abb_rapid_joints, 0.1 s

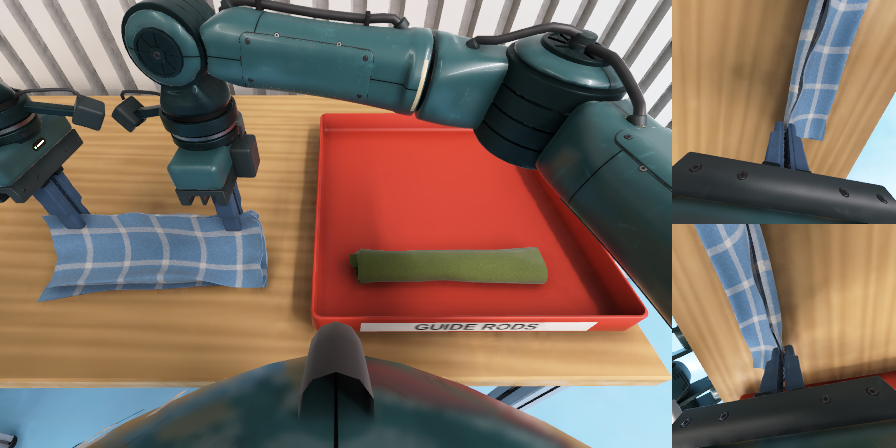R joints 93 -8 -84 77 94 -96 -4, 389 131 61, -4 0 -100, 100 -1 -4, 4. L joints 88 72 -78 113 95 -101 -48, 391 335 62, -5 0 -100, -100 0 5, 3. Torso joints 264. Base. Head 0 49. Camera 108 0 369, 66 0 -75, 0 -100 0
T_ROB_R: MoveAbsJ [92.9,-8.1,-84.0,77.1,93.9,-96.0,-3.7], vmax, fine, tool0;
T_ROB_R: g_MoveTo 4.3;
T_ROB_L: MoveAbsJ [87.9,71.7,-78.0,113.1,95.3,-101.3,-48.1], vmax, fine, tool0;
T_ROB_L: g_MoveTo 3.4;
Set_torso [264.1];
Set_base [0.0,0.0,0.0];
Set_head [0.0,48.7];

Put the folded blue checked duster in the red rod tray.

T_ROB_R: MoveAbsJ [97.9,-7.8,-82.1,79.7,96.8,-97.8,-0.9], vmax, fine, tool0;
T_ROB_R: g_MoveTo 0.0;
T_ROB_L: MoveAbsJ [91.9,72.8,-74.6,115.1,98.8,-105.4,-46.6], vmax, fine, tool0;
T_ROB_L: g_MoveTo 5.8;
Set_base [-0.1,0.2,0.0];
